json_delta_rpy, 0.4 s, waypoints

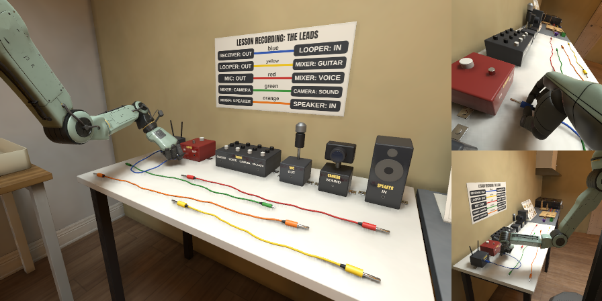R 669 -74 21, 36 -4 -93, -34 -94 -9, 0, tips 22 47 128, 24 74 130, 8 54 75, -13 52 67. Base. Camera -220 -632 375, 90 32 -30, 33 -94 -1

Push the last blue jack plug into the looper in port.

{"arm": {"position": {"x": 0.0, "y": -0.2, "z": 0.0}, "thumb": {"thumb_x": 2.0, "thumb_y": 5.3, "thumb_z": -3.1}, "index": {"index_x": 1.0, "index_y": -5.0, "index_z": -2.0}, "middle": {"middle_x": 0.0, "middle_y": 0.0, "middle_z": 1.0}, "ring": {"ring_x": 0.0, "ring_y": 0.0, "ring_z": -0.3}}}
